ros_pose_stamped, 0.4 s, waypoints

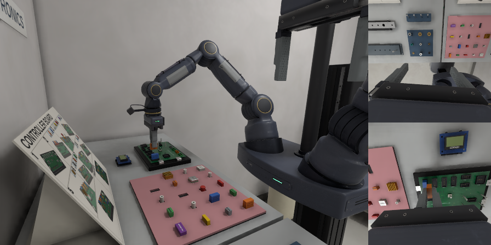R 530 -261 85, 0 0 -100, 10 -100 0, 12. L 392 289 358, 0 0 -100, 0 -100 0, 110. Base. Camera 686 510 347, -35 -91 -21, -94 35 1
right_pose: {position: {x: 0.5301, y: -0.2614, z: 0.0850}, orientation: {x: -0.999, y: -0.050, z: 0.001, w: 0.002}}
right_gripper: {position: 0.0116}
left_pose: {position: {x: 0.3918, y: 0.2894, z: 0.3578}, orientation: {x: 1.000, y: 0.000, z: -0.001, w: 0.000}}
left_gripper: {position: 0.1100}
base: {forward: 0.0000, left: 0.0000, turn_left: 0.000}

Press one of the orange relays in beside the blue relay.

right_pose: {position: {x: 0.5323, y: -0.2789, z: 0.0554}, orientation: {x: -0.999, y: -0.049, z: 0.001, w: 0.001}}
right_gripper: {position: 0.0000}
base: {forward: 0.0000, left: -0.0001, turn_left: 0.000}
